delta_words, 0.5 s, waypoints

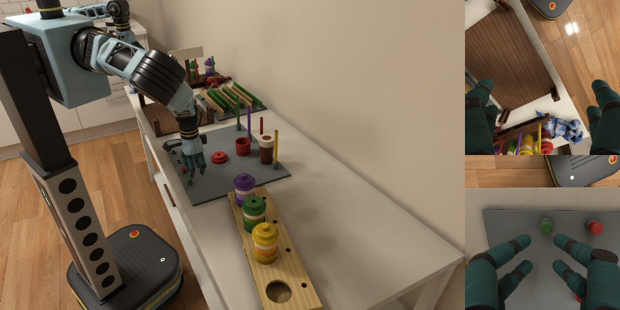R -158 635 878, 0 100 0, -42 0 91, 26, tips 19 -21 131, 19 21 131, -19 21 131, -19 -21 131. L -467 410 1404, 0 100 5, -100 0 8, 112, tips 19 66 131, 19 -66 131, -19 -66 131, -19 66 131. Base. Camera 707, -3 55 83, 100 5 0

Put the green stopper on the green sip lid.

R left 7 down 9 away 4 tipaway 0t500500500i500500500m500500500r500500500 L right 0 B500500500
